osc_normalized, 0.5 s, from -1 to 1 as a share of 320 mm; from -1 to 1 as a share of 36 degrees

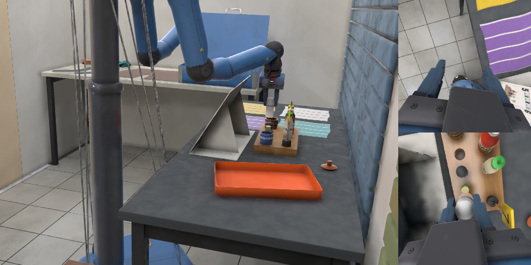R 526 -129 195, 18 23 -96, 79 -61 0, 31. L 438 423 275, 31 15 -94, 43 -90 0, 68. Base. Camera -419 -1552 568, 39 87 -29, 92 -40 4

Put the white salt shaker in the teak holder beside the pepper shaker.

[0.166, 0.219, -0.017, 0.000, 0.000, 0.000, 0.46, 0.000, 0.000, 0.000, 0.000, 0.000, 0.000, -0.45, 0.000, 0.000, 0.000]
